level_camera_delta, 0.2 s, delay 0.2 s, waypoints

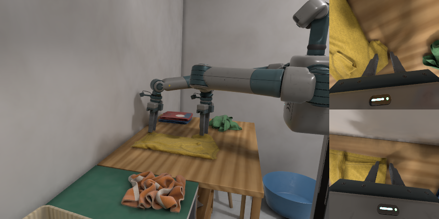R -67 463 1375, -12 99 -3, 33 7 94, 38. L 229 463 1332, -2 100 -6, 55 7 84, 44. Base. Camera 1254, 0 24 97, 100 -1 0

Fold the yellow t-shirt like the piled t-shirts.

R503510499 L502509503500499500500 B500500500
